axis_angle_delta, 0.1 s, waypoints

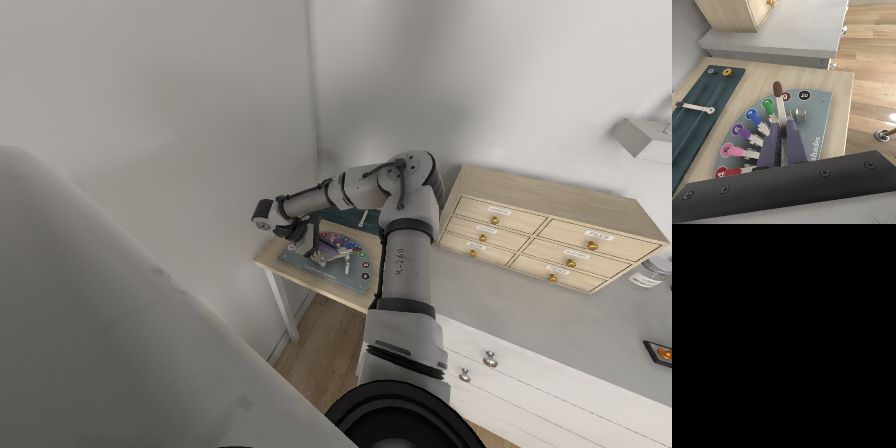R 590 301 889, 46 -59 -66, -79 -61 0, 9. Camera 237 47 1418, 59 41 -70, 57 -82 0

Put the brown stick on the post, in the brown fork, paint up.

position: -0.3 -0.1 -0.4; rotation: -0.14 0.14 -0.98 1.1; gripper: 0.0
